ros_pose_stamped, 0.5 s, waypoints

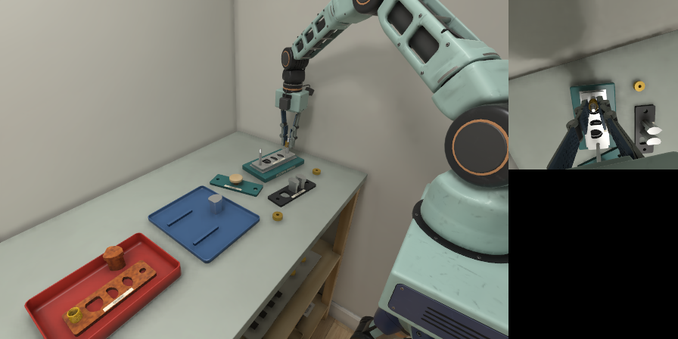R 550 -334 85, 0 1 -100, -100 3 0, 19. Base. Camera 98 471 514, 51 -68 -52, -80 -61 1
pose: {position: {x: 0.5499, y: -0.3337, z: 0.0846}, orientation: {x: -0.698, y: 0.716, z: 0.003, w: 0.001}}
gripper: {position: 0.0193}
base: {forward: 0.0000, left: 0.0000, turn_left: 0.000}

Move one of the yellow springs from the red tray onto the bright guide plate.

pose: {position: {x: 0.5499, y: -0.3337, z: 0.0595}, orientation: {x: -0.698, y: 0.716, z: 0.004, w: -0.003}}
gripper: {position: 0.0154}
base: {forward: 0.0002, left: 0.0000, turn_left: 0.000}
